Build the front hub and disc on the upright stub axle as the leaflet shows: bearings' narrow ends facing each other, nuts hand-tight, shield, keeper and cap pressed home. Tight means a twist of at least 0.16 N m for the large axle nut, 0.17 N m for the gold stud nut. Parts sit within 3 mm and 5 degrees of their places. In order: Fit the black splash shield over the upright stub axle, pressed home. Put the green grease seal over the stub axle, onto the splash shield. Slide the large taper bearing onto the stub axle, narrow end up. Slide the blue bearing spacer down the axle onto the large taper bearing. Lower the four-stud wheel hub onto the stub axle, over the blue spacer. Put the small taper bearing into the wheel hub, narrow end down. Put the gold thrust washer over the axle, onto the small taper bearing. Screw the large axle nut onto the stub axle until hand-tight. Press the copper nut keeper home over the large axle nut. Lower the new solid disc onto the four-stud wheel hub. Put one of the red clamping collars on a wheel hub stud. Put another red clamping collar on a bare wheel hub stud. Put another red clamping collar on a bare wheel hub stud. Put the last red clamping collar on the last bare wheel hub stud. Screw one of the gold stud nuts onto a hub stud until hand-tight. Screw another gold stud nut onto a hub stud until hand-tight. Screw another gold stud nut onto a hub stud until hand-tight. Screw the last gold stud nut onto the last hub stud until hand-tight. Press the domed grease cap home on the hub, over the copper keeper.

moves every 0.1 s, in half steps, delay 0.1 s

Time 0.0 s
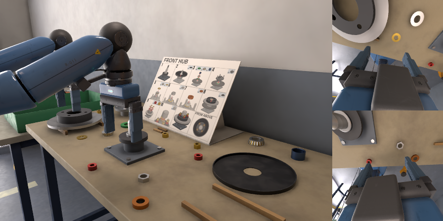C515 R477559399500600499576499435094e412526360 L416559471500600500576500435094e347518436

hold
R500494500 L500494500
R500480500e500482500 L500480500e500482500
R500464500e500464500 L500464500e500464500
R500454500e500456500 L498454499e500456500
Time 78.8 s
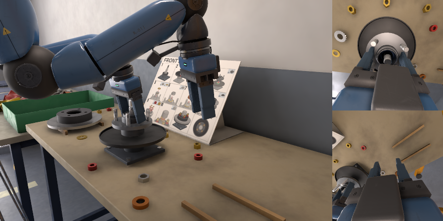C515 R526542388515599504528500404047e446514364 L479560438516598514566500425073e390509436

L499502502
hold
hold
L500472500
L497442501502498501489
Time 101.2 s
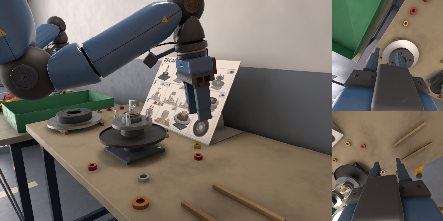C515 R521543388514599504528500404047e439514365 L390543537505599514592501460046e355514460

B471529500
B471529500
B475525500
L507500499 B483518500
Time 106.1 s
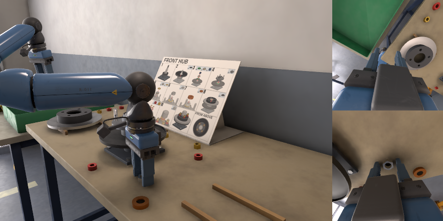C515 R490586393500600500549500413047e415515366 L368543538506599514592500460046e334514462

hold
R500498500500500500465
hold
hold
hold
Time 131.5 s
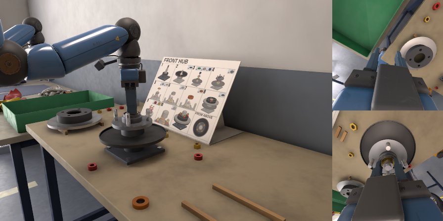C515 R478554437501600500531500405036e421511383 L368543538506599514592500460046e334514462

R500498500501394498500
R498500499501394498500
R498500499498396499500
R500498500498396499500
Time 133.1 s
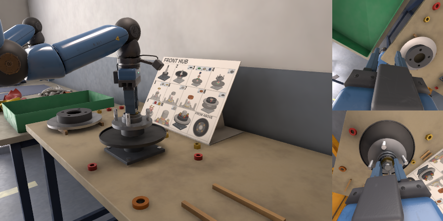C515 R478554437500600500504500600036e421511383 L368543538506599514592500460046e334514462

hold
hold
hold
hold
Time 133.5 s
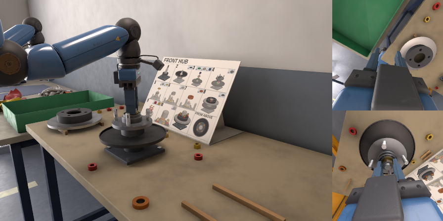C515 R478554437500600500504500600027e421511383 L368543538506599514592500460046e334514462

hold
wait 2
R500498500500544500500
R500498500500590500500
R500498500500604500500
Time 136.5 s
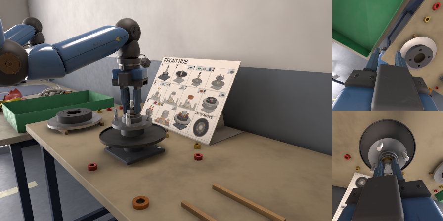C515 R478554437500600500408501538026e421511383 L368543538506599514592500460046e334514462

hold
hold
hold
hold
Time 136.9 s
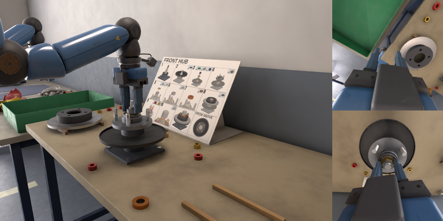C515 R478554437500600500416500554036e421511383 L368543538506599514592500460046e334514462

hold
R499500497500456500500
R499500497500412500500
R500500500500396500500
R500500500500394500500
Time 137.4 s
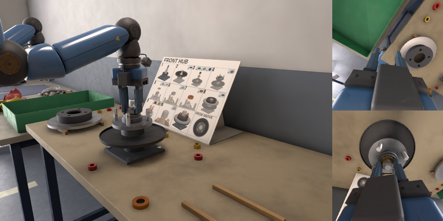C515 R478554437500600500401500514036e421511383 L368543538506599514592500460046e334514462

R500500500501394498500
R500500500501394498500
R500498500500394500500
R500498500500396500500
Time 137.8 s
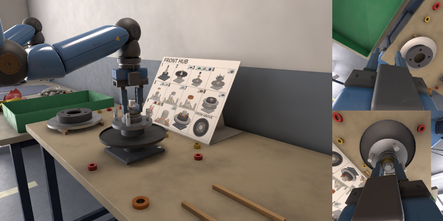C515 R478554437500600500416500446036e421511383 L368543538506599514592500460046e334514462

R500500500501396498500
R498500499501394498500
R498498499500394500500
R500498500498396499500
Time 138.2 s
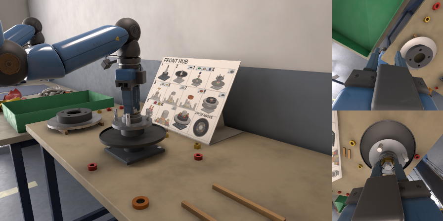C515 R478554437501600500481500402036e421511383 L368543538506599514592500460046e334514462

R500500500501396498500
R500500500500394500500
R500500500500394500500
R500500500500396500500
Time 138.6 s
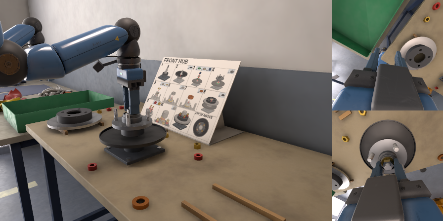C515 R478554437501600500557500418036e421511383 L368543538506599514592500460046e334514462

R501500498501396498500
R500498500501394498500
R498498499500394500500
R500500500500394500500
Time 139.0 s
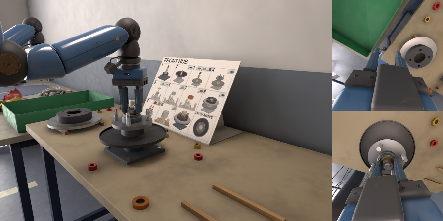C515 R478554437501600501599500484036e421511383 L368543538506599514592500460046e334514462

R500500500501396498500
R500498500501396498500
R500500500501394498500
R500500500501394498500
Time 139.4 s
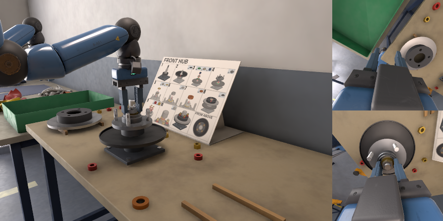C515 R478554437500600501573499568036e421511383 L368543538506599514592500460046e334514462

R498500499498396499500
R498498499498402499500
R500498500500438500500
hold
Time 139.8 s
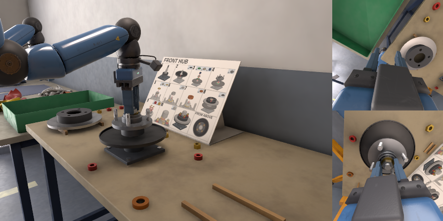C515 R478554437500600500514500599036e421511383 L368543538506599514592500460046e334514462

hold
R500500500501500498464
hold
hold
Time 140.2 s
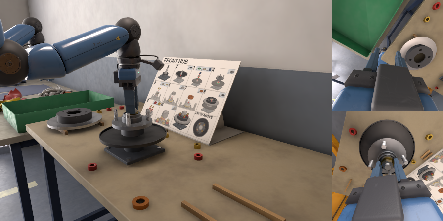C515 R478554437500600500504500600036e421511383 L368543538506599514592500460046e334514462

hold
hold
hold
hold
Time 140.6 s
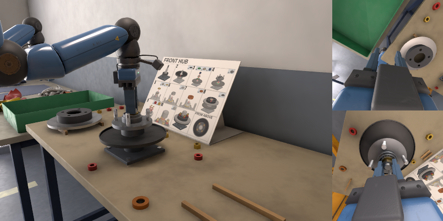C515 R478554437501600500504500600026e421511383 L368543538506599514592500460046e334514462

hold
R500500500502544501500
R500500500501590503500
R500500500501604503500
R500500500502604501500
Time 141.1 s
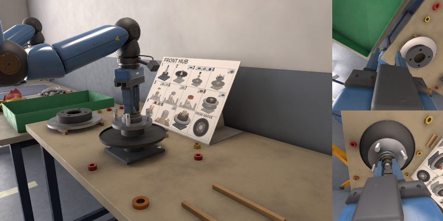C515 R478554437501600500555500584026e421511383 L367543538506599514592500460046e334514462

R500500500502604501500
R500500500501604503500
R500500500501604503500
R500498500502604501500
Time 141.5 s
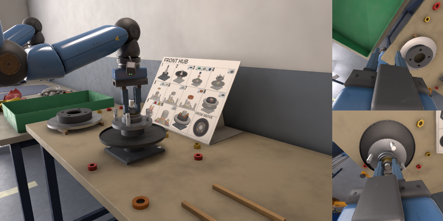C515 R478554437501600500598499520026e421511383 L367543538506599514592500460046e334514462

R500498500500604500500
R500498500501604503500
R500498500502604501500
R500498500500606500500
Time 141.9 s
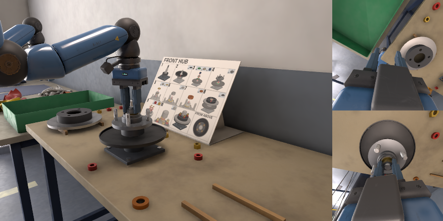C515 R478554437501600500588499452026e421511383 L368543538506599514592500460046e334514462

R500498500501604503500
R500498500502604501500
R500498500500604500500
R500498500501604503500
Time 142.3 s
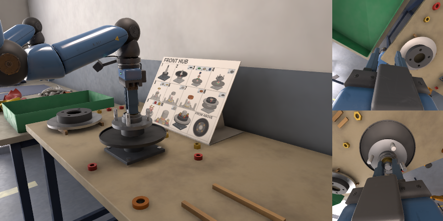C515 R478554437501600499517499401026e421511383 L368543538506599514592500460046e334514462

R500498500502604501500
R500498500500602500500
R500498500500584500500
R500498500502564501500
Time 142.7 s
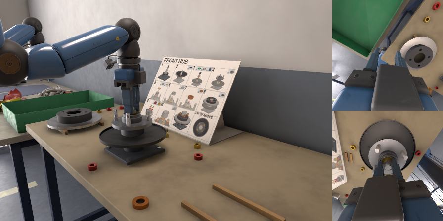C515 R478554437501600499452500412026e421511383 L368543538506599514592500460046e334514462

R500498500502556501500
R500498500500552500500
R500498500500534500500
hold
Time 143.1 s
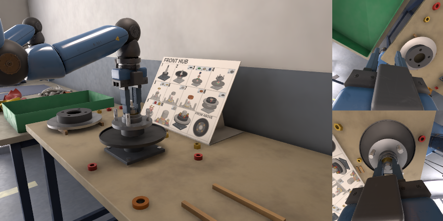C515 R478554437500600499423500436027e421511383 L368543538506599514592500460046e334514462

hold
hold
hold
R500498500500506500511
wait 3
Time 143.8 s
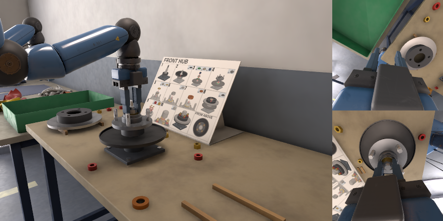C515 R478554437501600499422500437028e421511383 L368543538506599514592500460046e334514462

hold
hold
hold
hold
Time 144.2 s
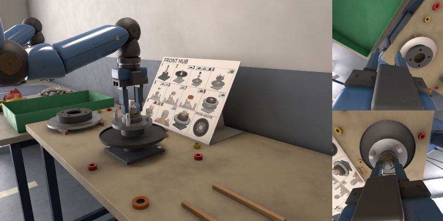C515 R478554437500600499421500439038e421511383 L368543538506599514592500460046e334514462

R501468494500500500517
R506442485500498500500
R527456459500492500500
R545482428500488500500
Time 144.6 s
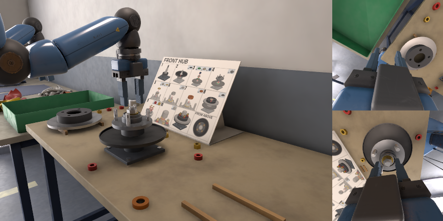C515 R481546433501600500422500437055e423510382 L367543538506599514592500460046e334514462

R542500409499488502500
R529510404500488500500
R503520403500488500500
R483530405500490500500
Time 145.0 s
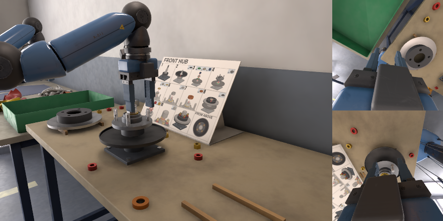C515 R487548412500600500429500430055e421513374 L368543538506599514592500460046e334514462

R486544411498490499500
R502556416498488499500
R511562420498488499500
R516564419500488500500
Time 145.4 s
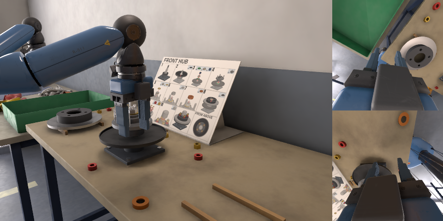C515 R486559393500600500435500424055e413516366 L367543538506599514592500460046e334514462

R517564420500488500500
R515564421498488499500
R512558427498490499500
R511550435499490497500
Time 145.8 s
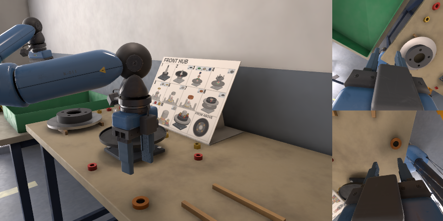C515 R489573376499600500442499419055e411516362 L368543538506599514592500460046e334514462

R509538449
R506528466500498500500
R504514482
hold
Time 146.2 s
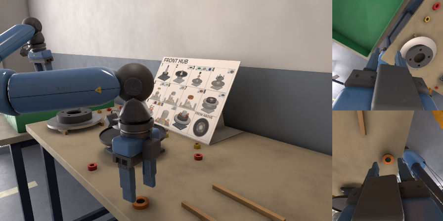C515 R491580368500600500445500417055e411516361 L368543538506599514592500460046e334514462

R500498500498500499500
hold
R500502500
R500516500
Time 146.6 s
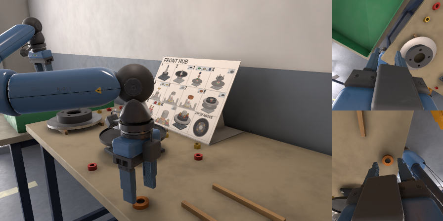C515 R491580368500600500445500417055e411516361 L368543538506599514592500460046e334514462

R501528498
R501528498
R499522497
hold
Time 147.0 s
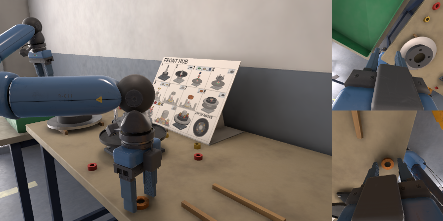C515 R491585367500600500445499417055e412516361 L368543538506599514592500460046e334514462

R500502500
R500500500500500500460
R500500500500500500460
R500500500500500500460
hold
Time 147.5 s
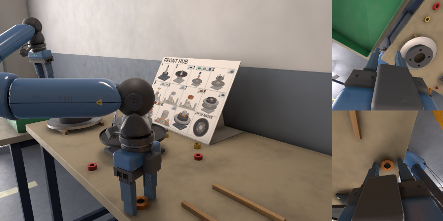C515 R491586367500600500445500417055e412516361 L367543538506599514592500460046e334514462

hold
R500498500500500500460
hold
hold
hold
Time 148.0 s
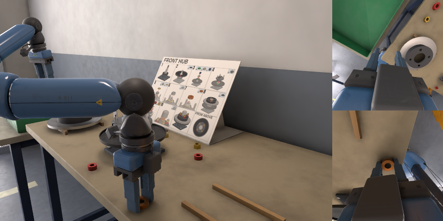C515 R491586367500600499445499417036e412516361 L368543538506599514592500460046e334514462

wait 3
R499474502
R498448510500498500500
R492436538500494500500
R486432566500490500500
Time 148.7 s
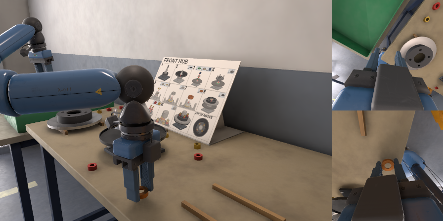C515 R491579369500600499446500416036e411516361 L368543538506599514592500460046e334514462

R483432580500490500500
R483432584501490503500
R485434585501490503500
R486434586502490501500
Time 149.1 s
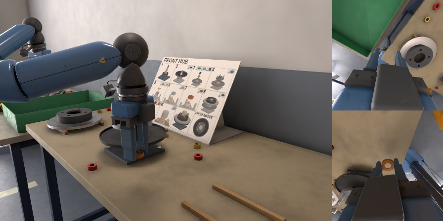C515 R487562389500600499453499412036e412516365 L367543538506599514592500460046e334514462

R486436586502490501500
R490438587500490500500
R508450591500490500500
R522464595501492503500
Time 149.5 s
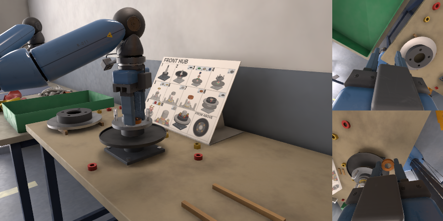C515 R485550406501600499459500409036e416515369 L368543538506599514592500460046e334514462

R506478596501492503500
R478488595500490500500
R458498582501490498500
R451504566503492499500
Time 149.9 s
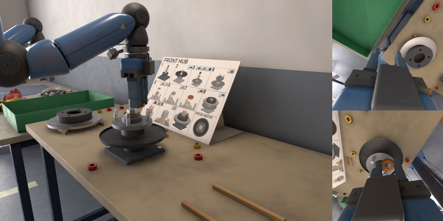C515 R484546427500600499465499406036e423511380 L368543538506599514592500460046e334514462

R465508550502496501500
R484508537
R496504520
hold
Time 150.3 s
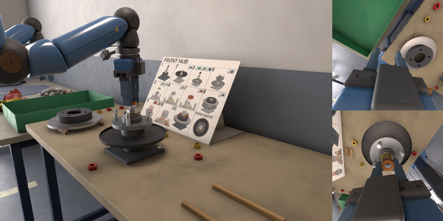C515 R477548437500600499468499405036e422510384 L367543538506599514592500460046e334514462

hold
R501500498500498500500
hold
hold
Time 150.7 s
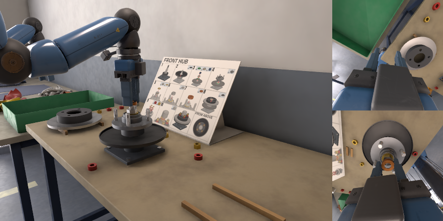C515 R478548437500600500469500405036e422510384 L368543538506599514592500460046e334514462

R500498500
hold
hold
R501504498
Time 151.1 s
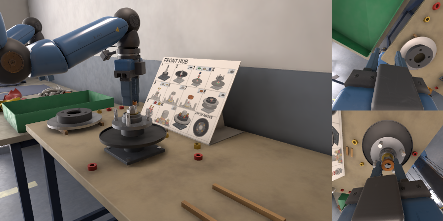C515 R478548437500600499469500405036e422510384 L368543538506599514592500460046e334514462

R502508496
R501510498
R500510500
R500510500
